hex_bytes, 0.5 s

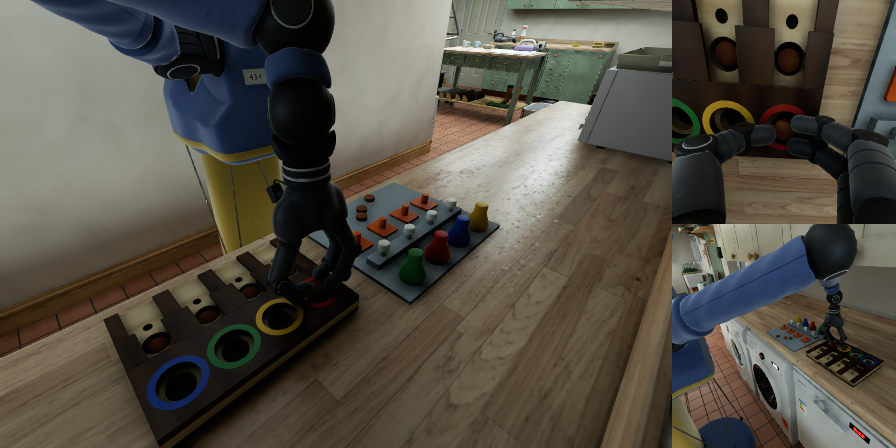R -27 356 370, 5 100 -5, 72 0 69, 14, tips 0 -21 159, 15 17 160, -15 15 161. Camera 1310, 0 54 84, 100 -1 0

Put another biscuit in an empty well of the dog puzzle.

8027FE81B8008007FFE4D80077983880087582A800865822
